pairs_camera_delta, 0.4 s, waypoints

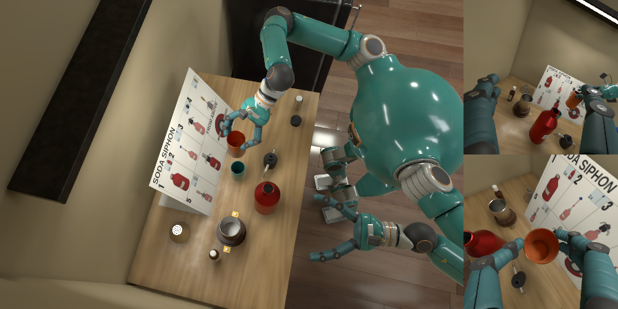R 14 -49 1032, -49 66 57, -69 -69 21, 51, tips 0 -35 145, 12 31 146, -12 36 147. L 213 180 839, -99 -7 15, 7 -100 0, 126, tips 0 75 145, 12 -74 147, -12 -74 147. Base. Camera 2028, -5 -38 -92

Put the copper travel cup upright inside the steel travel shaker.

R: position x=-9 y=+92 z=-31 rotation rx=-0.3 ry=-0.3 rz=-0.3 grip=-16 thumb thumb_x=+0 thumb_y=+5 thumb_z=-1 index index_x=+0 index_y=-1 index_z=+0 middle middle_x=+0 middle_y=-6 middle_z=-1 | L: position x=+0 y=+0 z=+0 rotation rx=+0.0 ry=+0.0 rz=+0.1 | base forward=+0 left=+0 turn_left=+0.0
